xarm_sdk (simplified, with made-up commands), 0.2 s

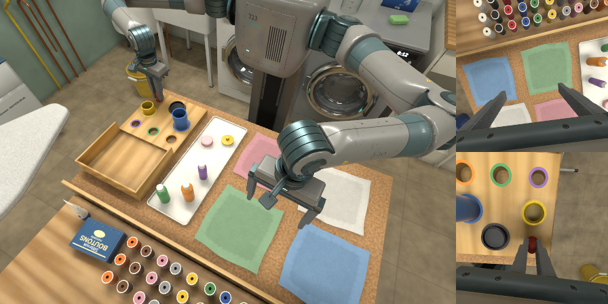R 400 -334 851, 0 0 -100, 0 -100 0, 17. L 658 306 1004, 0 0 -100, 0 -100 0, 128. Base. Camera 921 319 1585, -49 -29 -82, -53 85 2
right.set_servo_cartesian([399.6, -334.0, 851.1, -180.0, 0.0, -0.2])
right.set_gripper_position(112)
left.set_servo_cartesian([657.6, 306.0, 1004.0, -180.0, 0.1, 0.0])
left.set_gripper_position(850)
base.move(0.0, 0.0, 0.0)

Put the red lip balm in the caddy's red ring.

right.set_servo_cartesian([399.6, -333.7, 850.2, -179.9, 0.0, -0.1])
right.set_gripper_position(289)
left.set_servo_cartesian([657.8, 306.0, 1003.9, -180.0, 0.0, 0.0])
